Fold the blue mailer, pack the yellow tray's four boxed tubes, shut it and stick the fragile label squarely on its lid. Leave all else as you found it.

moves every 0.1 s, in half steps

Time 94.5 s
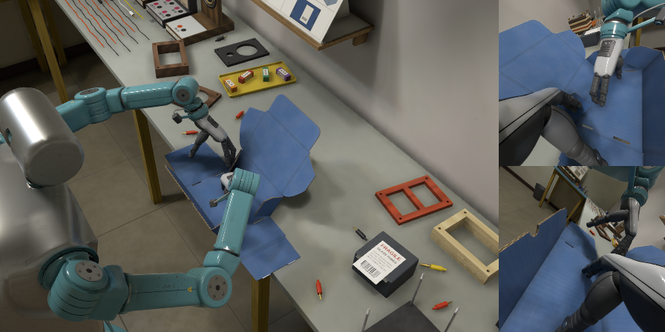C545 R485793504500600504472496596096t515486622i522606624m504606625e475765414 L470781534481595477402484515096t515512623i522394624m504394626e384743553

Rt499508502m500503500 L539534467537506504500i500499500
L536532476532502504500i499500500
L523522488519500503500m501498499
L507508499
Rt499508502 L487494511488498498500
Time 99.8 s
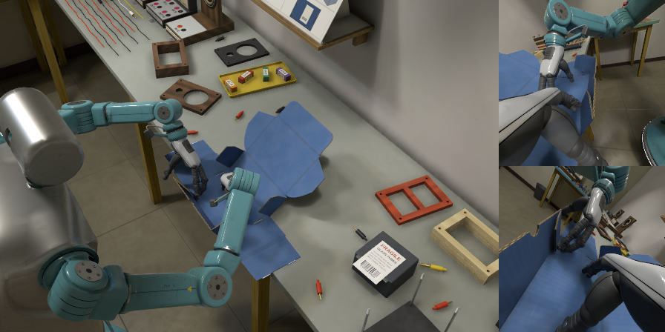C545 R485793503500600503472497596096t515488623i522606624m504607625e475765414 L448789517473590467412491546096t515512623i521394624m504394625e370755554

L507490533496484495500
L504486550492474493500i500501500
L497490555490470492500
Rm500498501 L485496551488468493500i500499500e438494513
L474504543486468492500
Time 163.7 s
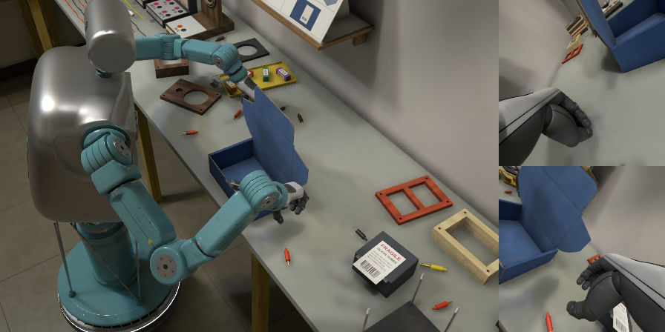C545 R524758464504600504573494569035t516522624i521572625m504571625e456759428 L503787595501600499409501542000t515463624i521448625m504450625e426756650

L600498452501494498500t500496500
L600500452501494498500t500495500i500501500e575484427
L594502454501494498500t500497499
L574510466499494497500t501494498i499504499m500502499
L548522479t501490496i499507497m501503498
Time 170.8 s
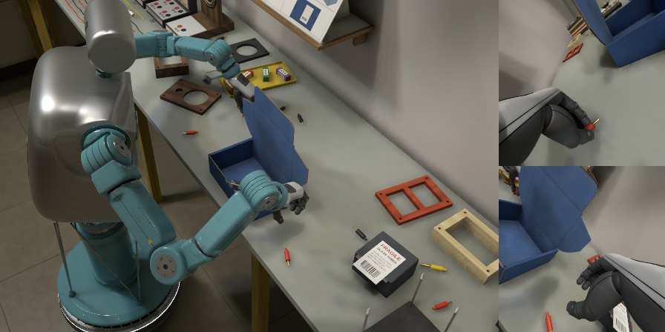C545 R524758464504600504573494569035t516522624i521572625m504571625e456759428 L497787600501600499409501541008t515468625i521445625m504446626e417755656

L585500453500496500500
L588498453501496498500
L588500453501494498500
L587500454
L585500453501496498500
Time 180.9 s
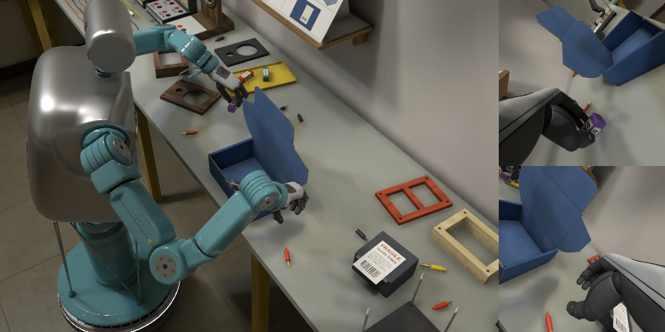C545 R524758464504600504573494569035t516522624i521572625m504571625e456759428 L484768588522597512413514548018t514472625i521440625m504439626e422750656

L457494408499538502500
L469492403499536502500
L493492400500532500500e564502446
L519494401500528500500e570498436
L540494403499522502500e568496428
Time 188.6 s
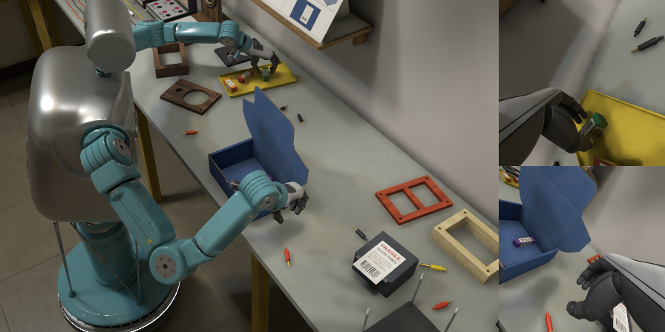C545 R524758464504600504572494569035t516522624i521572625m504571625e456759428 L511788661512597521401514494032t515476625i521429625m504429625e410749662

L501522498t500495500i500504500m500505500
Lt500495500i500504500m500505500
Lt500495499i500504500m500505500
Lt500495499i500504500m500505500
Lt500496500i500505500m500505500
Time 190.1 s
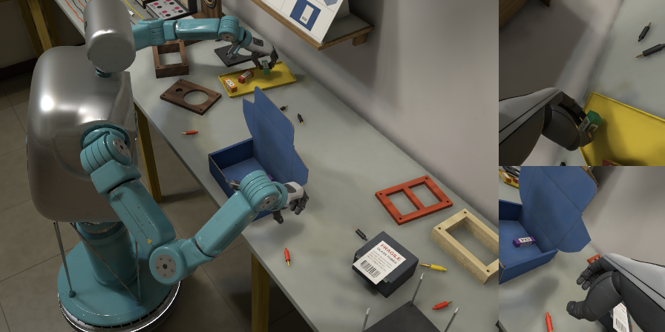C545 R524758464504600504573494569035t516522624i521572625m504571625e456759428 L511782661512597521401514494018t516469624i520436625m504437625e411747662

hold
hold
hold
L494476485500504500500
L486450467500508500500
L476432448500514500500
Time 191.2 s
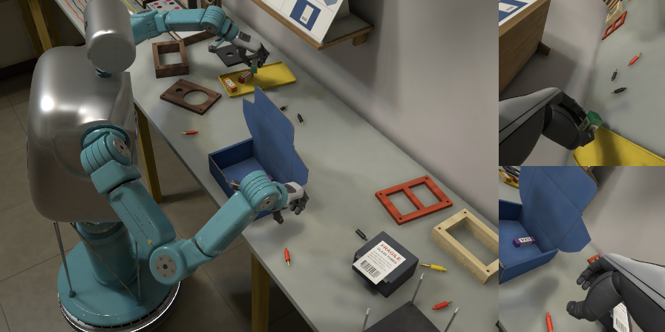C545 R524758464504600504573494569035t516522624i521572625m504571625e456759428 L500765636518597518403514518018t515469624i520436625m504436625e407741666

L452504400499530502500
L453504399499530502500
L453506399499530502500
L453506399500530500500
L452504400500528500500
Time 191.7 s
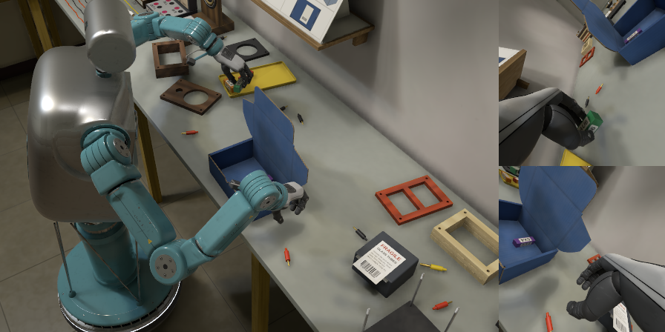C545 R524758464504600504573494569035t516522624i521572625m504571625e456759428 L489766612521597514410514541018t515469624i520436625m504436625e408744664

L455504400499528502500
L458502399499530502500
L465502398497528501500e552514472
L480502395498524499500
L496502392500522500500
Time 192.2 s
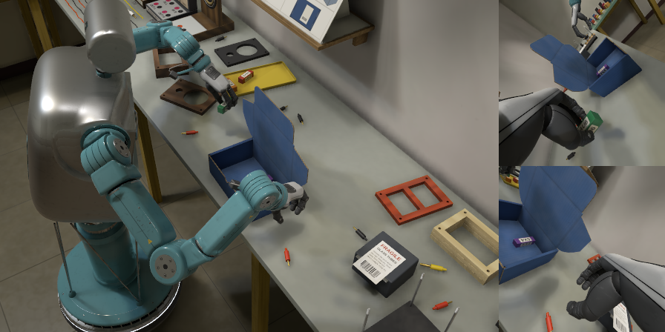C545 R523758464504600504573494569035t516522624i521572625m504571625e456759428 L478767582524597507425514564018t515469624i520436625m504436625e421748657

L512500392499520502500
L523498396499516502500
L531498398500512500500
L534498398498512499500
L536498399498512499500
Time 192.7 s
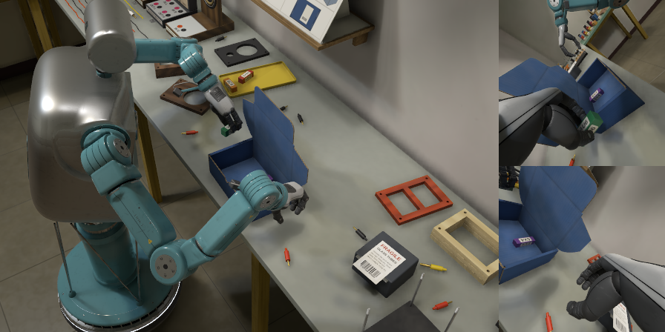C545 R524758464504600504573494569035t516522624i521572625m504571625e456759428 L483766557524597504434513574018t515469624i520436625m504436625e442751636

L535498400500512500500
L535498400500512500500
L535498400498512499500
L536498399498512499500e532482417
L535498400499512497500
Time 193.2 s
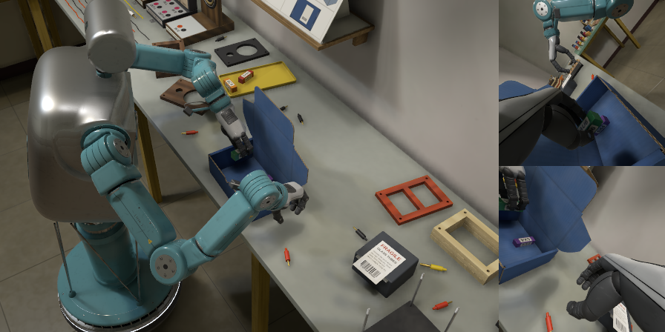C545 R524758464504600504573494569035t516522624i521572625m504571625e456759428 L493766528524597501443513581018t515469624i520436625m504436625e454749613

L535502400499512497500e523470421
L531514407498510499500e521456434
L524542436498506499500e514464462
L514570467498504499500e505484487
L507586488e501496503
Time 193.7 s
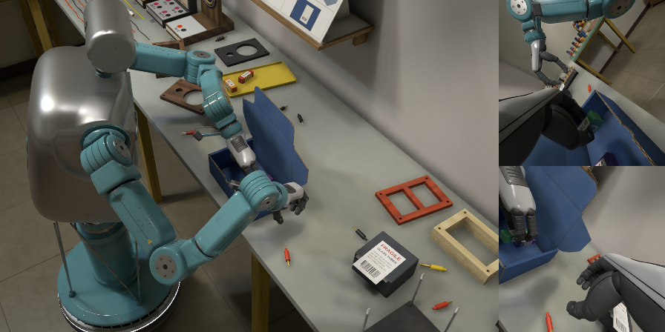C545 R524758464504600504573494569035t516522624i521572625m504571625e456759428 L499774508525597500449513585018t515469624i520436625m504436625e458741598

L504584497e496514507
L501570503e493526505
L499552502
L499528502
hold
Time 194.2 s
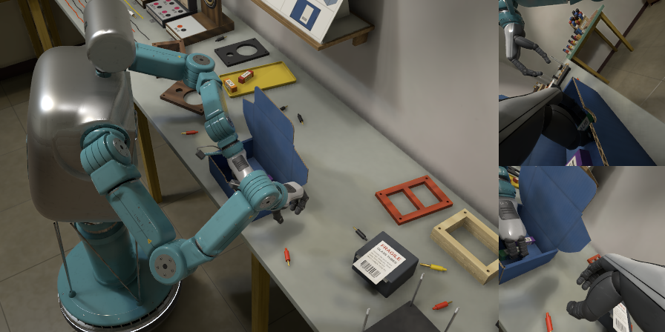C545 R523758464504600504573494569035t516522624i521572625m504571625e456759428 L499790507525597499450514585018t515469625i520436625m504436625e457745599

hold
hold
hold
Lt501492498i500504499m500503499
Lt500497500i500501500m500501500
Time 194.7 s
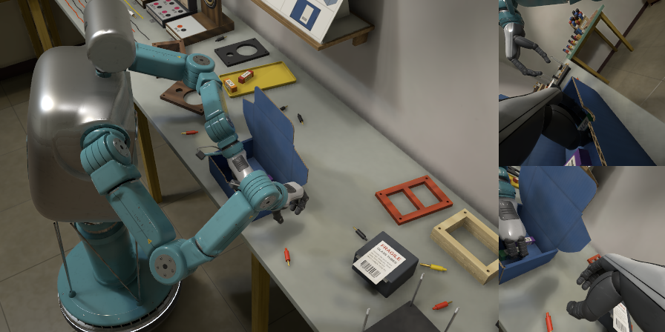C545 R524758464504600504573494569035t516522624i521572625m504571625e456759428 L499790507525597499450514585018t515469625i521436625m504436625e457745599

Lt500501500i500499500m500499500
Lt500501500i500499500m500499500
Lt500502500i500498500m500498500
Lt500502500i500497500m500497500
Lt500506500i500494500m500494500
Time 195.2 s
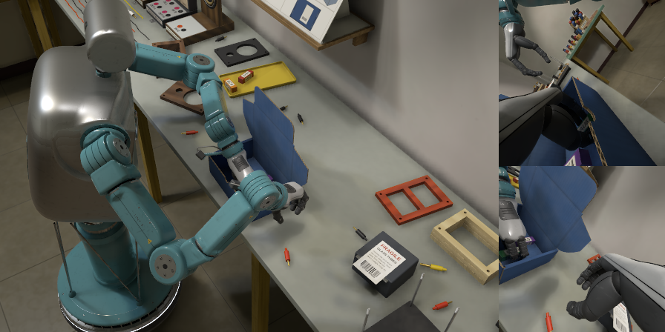C545 R524758464504600504573494569035t516522624i521572625m504571625e456759428 L499790507525597499450514585025t515472625i521433625m504433626e457745599

Lt500511499i500489500m500490499
Li500491500
Li500496500m500495500
hold
hold
L500496500
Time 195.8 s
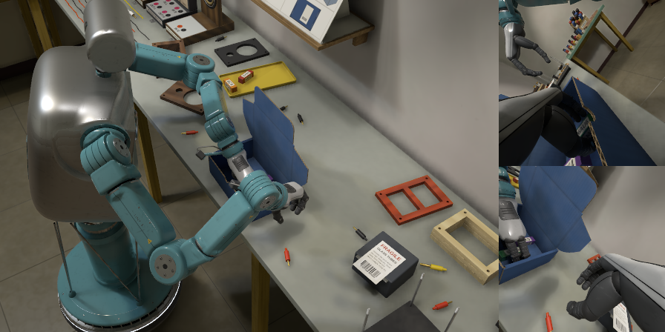C545 R524758464504600504573494569035t516522624i521572625m504571625e456759428 L499790507525597499450514585044t515483624i521424625m504424625e457745599

L500480500
L500456500
L500426500e512454502
L497406505e516422509
L489410528e509424533
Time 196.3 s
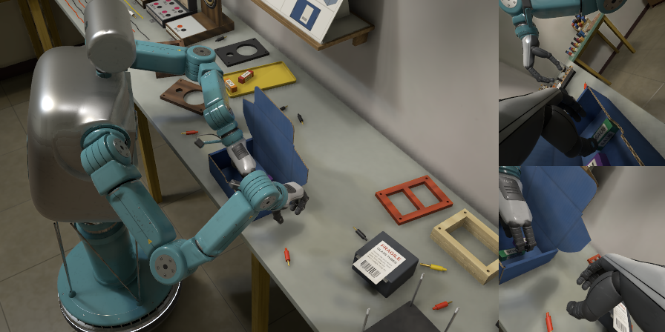C545 R524758464504600504573494569035t516522624i521572625m504571625e456759428 L499776508525597499450514585044t515483624i521424625m504424625e459735600

L476430555502498501500e499448556
L466464582e488478583
L460488597502496501500e478494598
L455500606e469514602
L455502606501496503500
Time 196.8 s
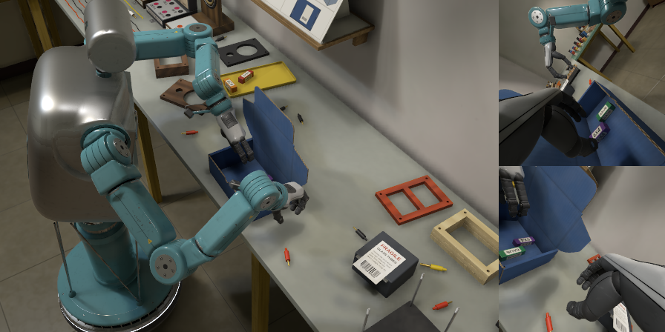C545 R524758464504600504572494569035t516522624i521572625m504571625e456759428 L491766529525597500448513584044t515483624i521424625m504424625e455729621

L457504607501496503500
L457504607502496501500
L457504607503496502500
L461504607503494504500
L472506608503494504500
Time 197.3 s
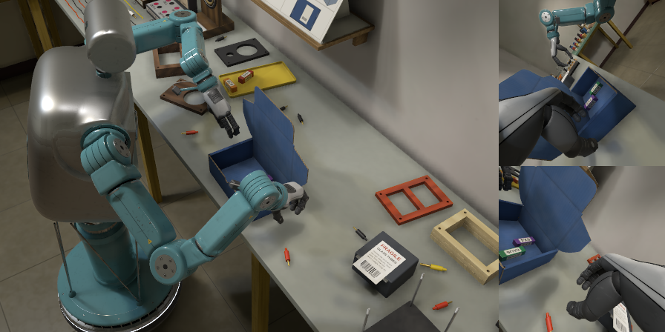C545 R524758464504600504572494569035t516522624i521572625m504571625e456759428 L480767557524597502444512582044t515483624i521424625m504424625e440731647

L484506612503494504500e410488580
L497508613503492504500e408486568
L510508611503490502500e413490555
L519510611503490502500e418492544
L520510612504490505500
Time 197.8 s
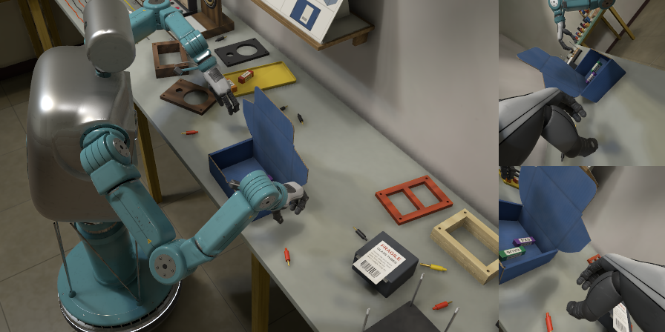C545 R523758464504600504572494569035t516522624i521572625m504571625e456759428 L479769586522597506438509578044t515483624i521424625m504424625e416729664

L520510612504490505500
L521510610503490502500
L521510610503490502500
L521510610503490502500
L521510610503490502500
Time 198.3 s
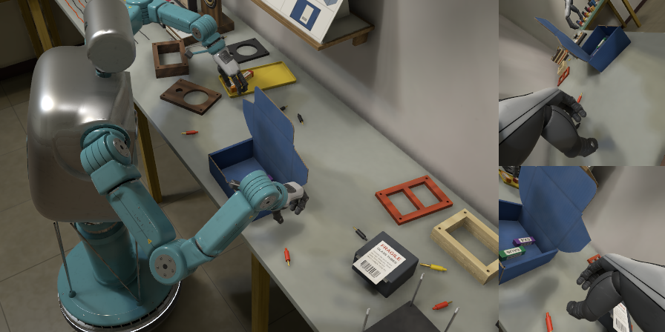C545 R524758464504600504572494569035t516522624i521572625m504571625e456759428 L485771616518598510431506572044t515483624i521424625m504424625e401728669

L520512609505490503500
L520518609505490503500
L521522607503490502500
L520526605503490502500
L518530599503490502500e500500500
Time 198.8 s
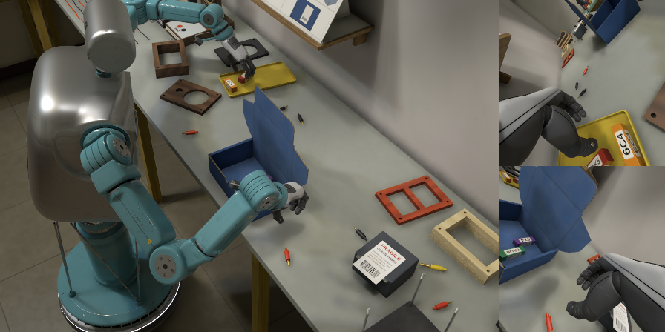C545 R524758464504600504572494569035t516522624i521572625m504571625e456759428 L490776645515598514425502566044t515483624i521424625m504424625e397729670

L515532579503492502500
L511530559503494502500
L506522531
hold
hold
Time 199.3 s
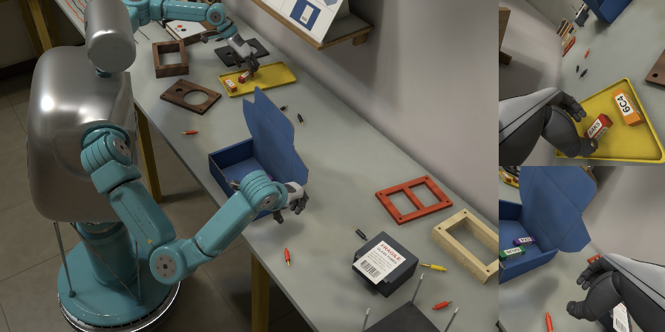C545 R524758464504600504573494569035t516522624i521572625m504571625e456759428 L493782658513598516422500563044t515483624i521424625m504424625e398730669

hold
hold
L500514500t501497500i500502500m500503500
L501530498t501495500i500505500m500505500
L501540498m500505500
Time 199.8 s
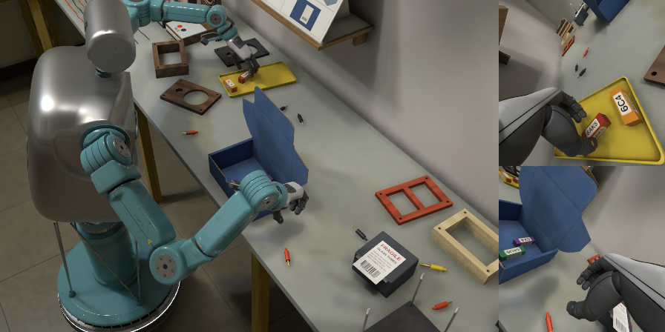C545 R524758464504600504573494569035t516522624i521572625m504571625e456759428 L493785658513598517422500562039t515480624i521426625m504426625e399731669

L501536498t500496500i501504500m500505500
L499522497t500497500i501504500m500505500
Lt500497500i500504500m500505500
Lt500497500i500504500m500505500
Lt500497500i500504500m500505500
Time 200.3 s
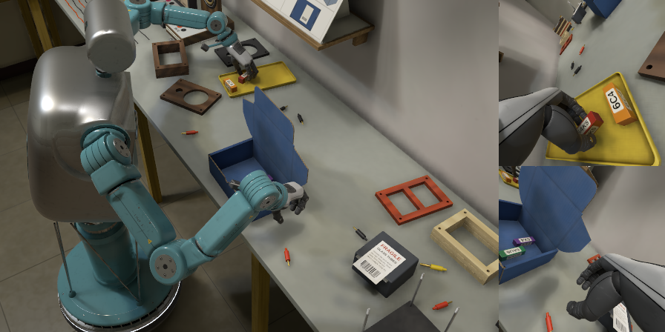C545 R524758464504600504573494569035t516522624i521572625m504571625e456759428 L493790657513598517422500563027t515475624i521433625m504434625e399732669

Lt500497500i500504500m500505500
Lt500497500i500504500m500505500
Lt500497500i500504500m500506500
Lt499501500i500505500m500501499
Li500503500
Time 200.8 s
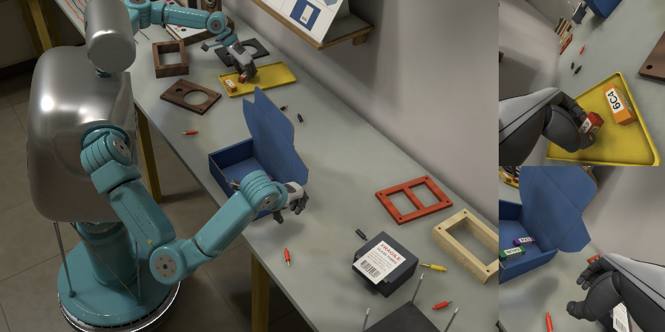C545 R524758464504600504573494569035t516522624i521572625m504571625e456759428 L493790657513598517422500563020t516474624i521438626m504440626e399732669

L500498500t500495499i500501499m500502499
L500484500t501489498i500502499m500504499
L502468501t501487497i499504498m500505499
L502458501i499505498
L500460500t501490498i500506498m501506498
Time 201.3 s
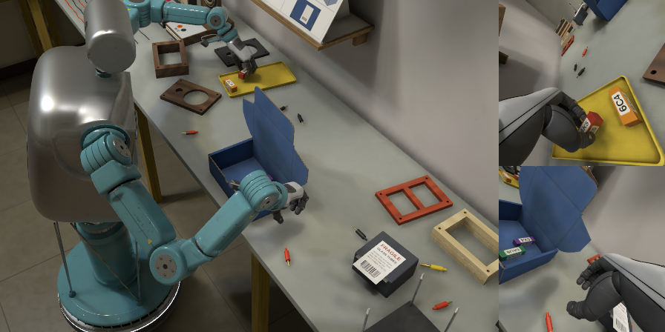C545 R524758464504600504573494569035t516522624i521572625m504571625e456759428 L493784657513598517422500563018t516472624i521438625m504440626e399731669

L498476499
hold
hold
hold
L497476485
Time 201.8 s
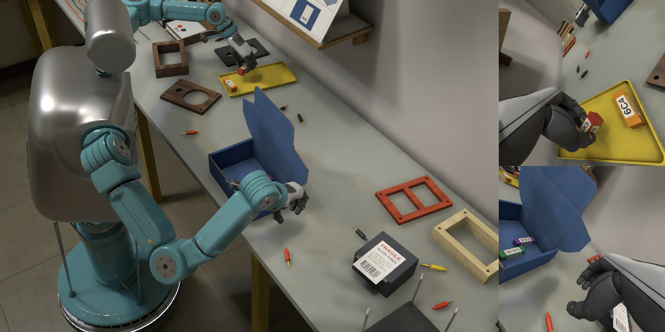C545 R524758464504600504573494569035t516522624i521572625m504571625e456759428 L493781657513598517422500563018t516472624i522439625m504441626e398730669

L492452466
L488434443500498500500
L484432430
L482444412500496500500e502480501
L479466402e507484499
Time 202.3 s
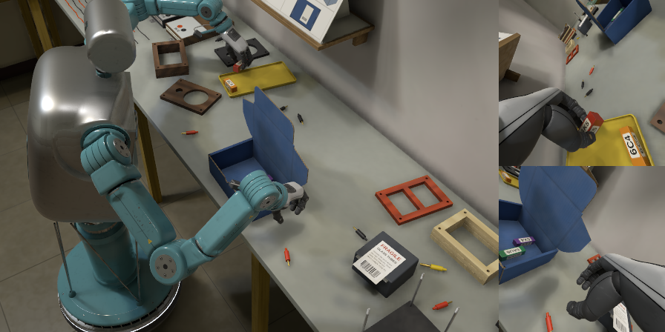C545 R524758464504600504573494569035t516522624i521572625m504571625e456759428 L489766639513598517421500561017t516472624i522439625m504441626e397726670

L478486394498496499500e515492497
L478498392497496501500
L478504392499496502500
L479504390500496500500
L479504390498496499500
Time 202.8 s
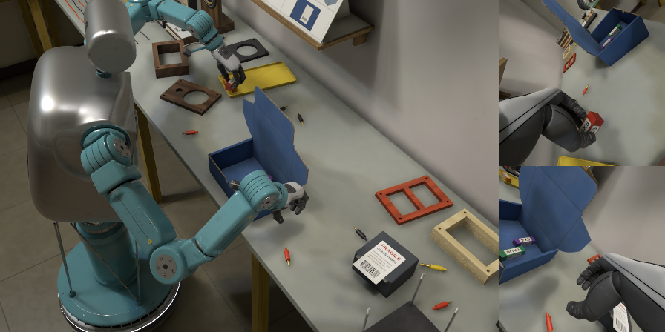C545 R524758464504600504573494569035t516522624i521572625m504571625e456759428 L483765611512598518419500558017t516472624i522439625m504441626e405725668

L479504390497496501500
L478504392e577498467
L478504392499496502500e585496458
L478502392500496500500e591498447
L480504391498496499500e595500431
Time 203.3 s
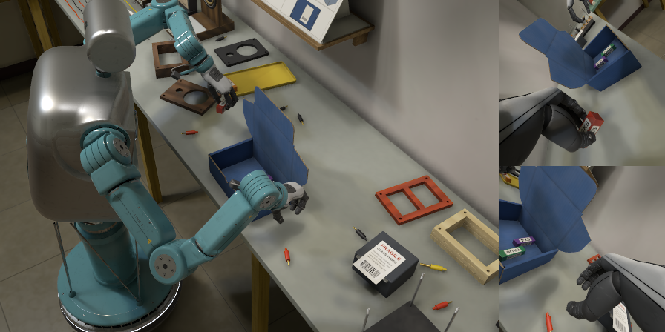C545 R523758464504600504573494569035t516522624i521572625m504571625e456759428 L477766582512598518417500555017t516472624i522439625m504441626e426725658

L494502391498496499500e596498421
L511500394500496500500
L529498397500496500500
L543498402499496502500
L551498407497496501500
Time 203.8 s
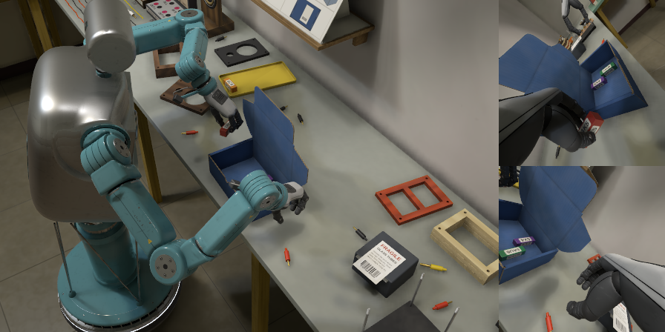C545 R524758464504600504573494569035t516522624i521572625m504571625e456759428 L483766555510598518414499552017t516472624i522439625m504441626e449725634

L555498409498496499500e546492409
L557502413
L554512418501498498500
L538542443i499504499m500506497
L522570469498498499500
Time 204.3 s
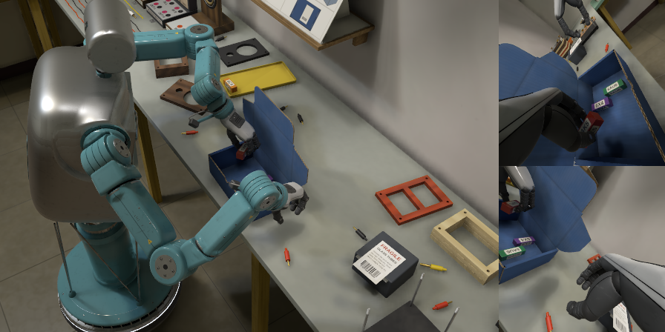C545 R524758464504600504573494569035t516522624i521572625m504571625e456759428 L494770536510598519413499550017t516472624i521439625m504441625e458726612

L510586490
L503586499e496544500
L500572500
L500550500
L500526500
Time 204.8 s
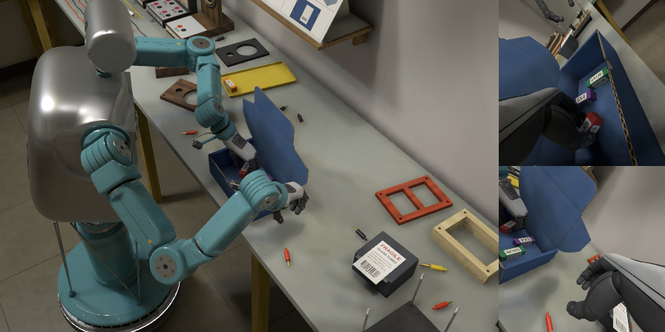C545 R524758464504600504573494569035t516522624i521572625m504571625e456759428 L496790534510598518413500549017t516472624i521439625m504441625e458737610

hold
hold
Lt499489497i500505499
Lt499492498i500504499m500504498
Lt500497500i500501500m500501500
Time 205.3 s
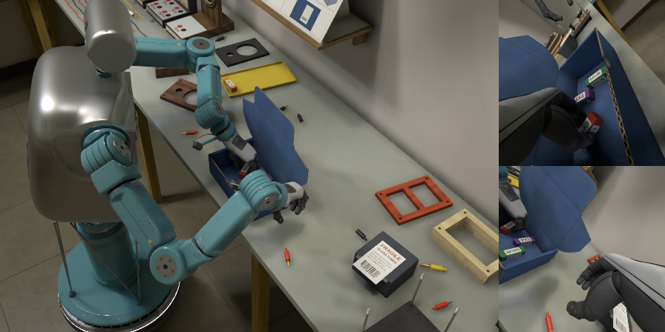C545 R524758464504600504573494569035t516522624i521572625m504571625e456759428 L496790534510598518413500549018t516472624i521439625m504441625e457737610

Lt500501500i500499500m500499500
Lt500501500i500498500m500499500
Lt500502500i500498500m500498500
Lt500502500i500497500m500498500
Lt500505500i500494500m500493500
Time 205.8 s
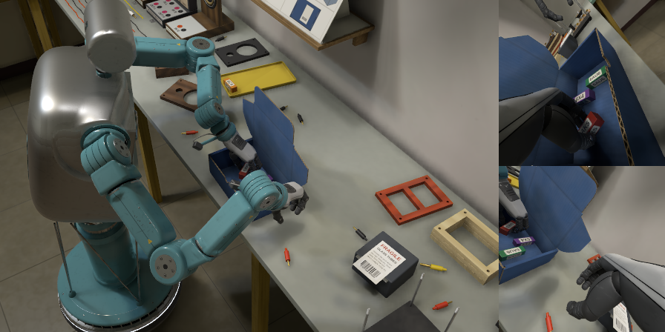C545 R524758464504600504573494569035t516522624i521572625m504571625e456759428 L496790534510598518413500549024t516475625i521435625m504438625e457737611

Lt500510500i500489500m500486500
Lt499508500i500490500m500487500
Lt499504500i500493500
hold
hold
L500498500
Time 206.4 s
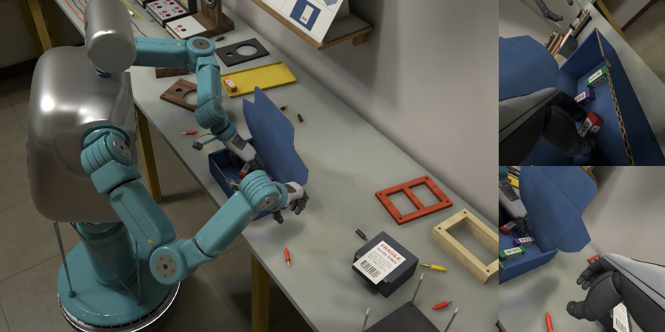C545 R524758464504600504573494569035t516522624i521572625m504571625e456759428 L496790534510598518413500549045t515483625i521424625m504424625e457737611

L500480500
L500458500
L500428500
L495406504e505444503
L479410521500492500500
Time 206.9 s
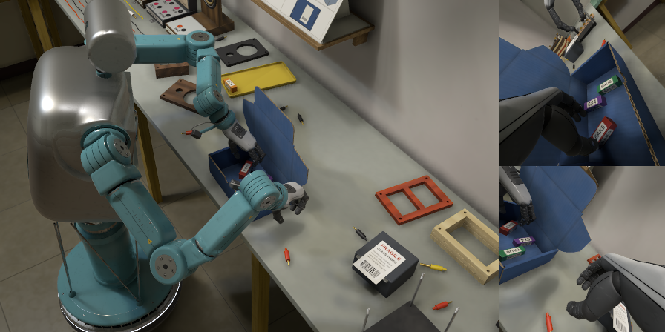C545 R524758464504600504573494569035t516522624i521572625m504571625e456759428 L495776535510598518413500549045t515483625i521424625m504424625e458730611

L459430541500484500500
L439462560502478501500
L427486574502474501500
L427502583502470501500e481496556
L434508589500468500500e476494560
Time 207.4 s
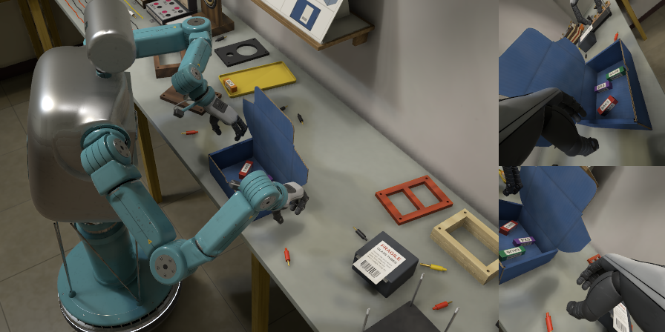C545 R524758464504600504572494569035t516522624i521572625m504571625e456759428 L480767551507598520405500531045t515483625i521424625m504424625e455724623

L448512597502466501500e470480566
L465516604502466501500e462484573
L487520610501468503500e451498580
L505522610501470503500e444510581
L515524609502470501500e439514576
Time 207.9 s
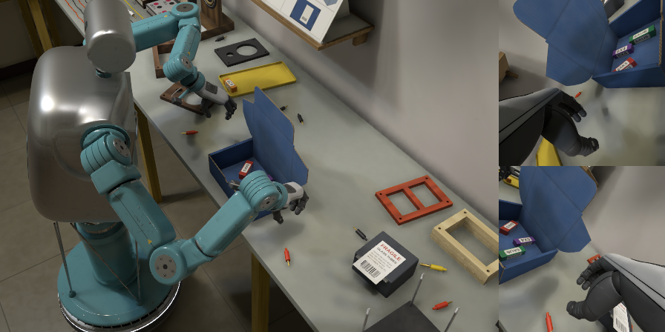C545 R524758464504600504572494569035t516522624i521572625m504571625e456759428 L473771578500598521400500502045t515483625i521424625m504424625e444723642

L519524606500470500500e435512572
L521524607500472500500
L521524610502472501500
L517520610502472501500
L513516608501472498500
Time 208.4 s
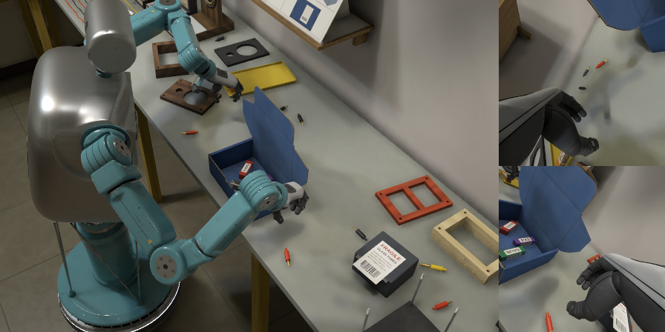C545 R524758464504600504572494569035t516522624i521572625m504571625e456759428 L478777607494598520403499476045t515483625i521424625m504424625e426726659

L508510610501470498500e434498537
L504506608500470500500e437500531
L502504608500472500500
L501506606500474500500
L502510588503478499500
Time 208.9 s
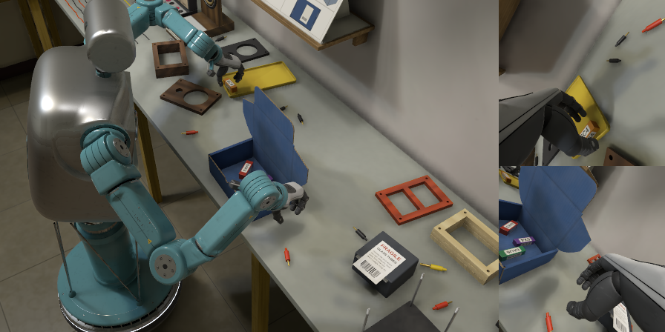C545 R524758464504600504572494569035t516522624i521572625m504571625e456759428 L479779635490598518412499452045t515483625i521424625m504424625e409727667

L500516562503482499500
L500512532
hold
L500500500500500500500
hold
L500502500t500496500i500503500m500503500
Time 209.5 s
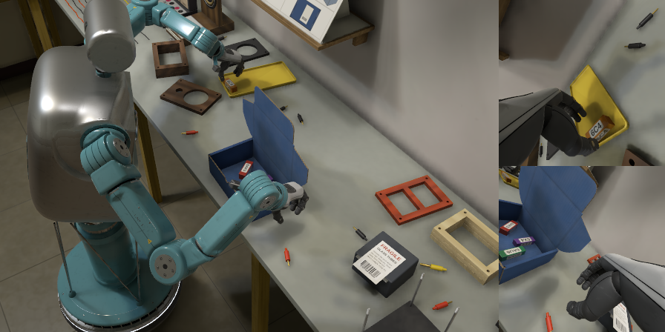C545 R524758464504600504572494569035t516522624i521572625m504571625e456759428 L479781644488598518416500445045t515483625i521424625m504424625e406728668

L500516500500502500500t500493500i500505500m500505500
L500530500i500505500m500505500
L500538500500502500500t500495500i500505500m500505500
L502536501t500495500i500505500m500505500
L499522502500502500500t500495500i500505500m500505500
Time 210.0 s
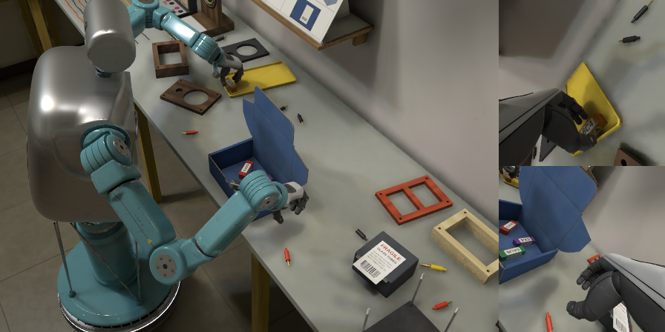C545 R524758464504600504573494569035t516522624i521572625m504571625e456759428 L479788644489598518416500446029t516475625i521431625m504431625e406730667

Lt500495500i500505500m500505500
Lt500495500i500505500m500505500
Lt499500500i500505500m500505500
Li500506500m500506500
Lt500495498i500502499m500501499
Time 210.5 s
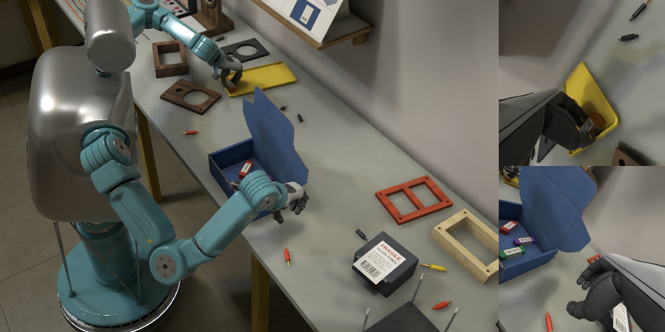C545 R524758464504600504573494569035t516522624i521572625m504571625e456759428 L479789644489598518415500447020t515473625i521438626m504438626e406731668

Lt501489498i500502499m500500499
Lt501485496i500504498m500501498
Lm500503499
L500498500i500507498m500505498
L500484500
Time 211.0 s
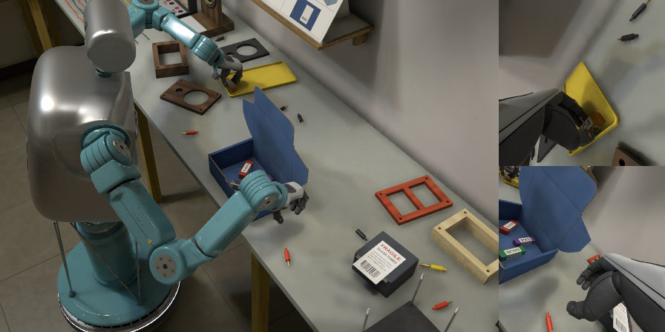C545 R524758464504600504573494569035t516522624i521572625m504571625e456759428 L479789644489598518415500447018t515469624i521437625m504436625e406731668

L501468498t501490498
L501458498
L500460500
L499476502e499484502
hold
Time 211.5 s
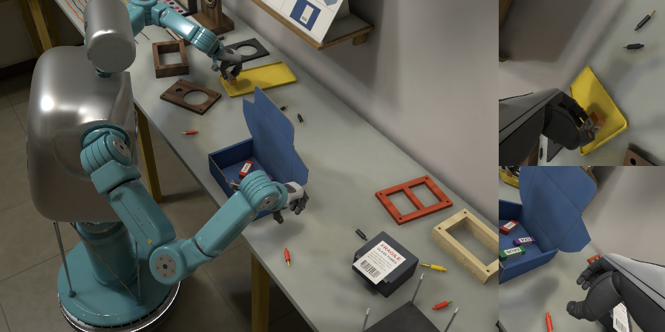C545 R524758464504600504573494569035t516522624i521572625m504571625e456759428 L479780644489598518415500447018t515470625i522437625m504437625e405728668

hold
hold
L499476481500506500500
L497452460500514500500
L495434438500522500500
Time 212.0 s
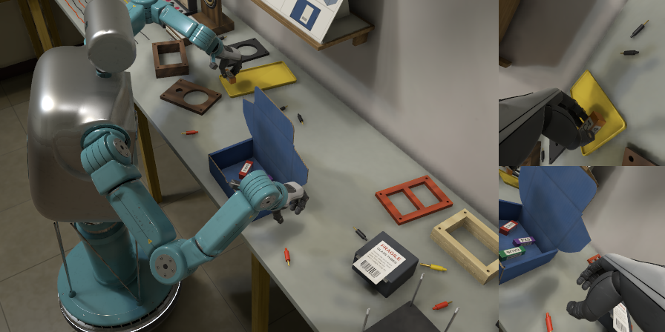C545 R524758464504600504573494569035t516522624i521572625m504571625e456759428 L479775640490598518413500451018t515470625i522437625m504437625e406726668

L493434423500528500500
L494452408500534500500
L492474399499538502500
L491492397499538502500e548488479
L491500397500538500500
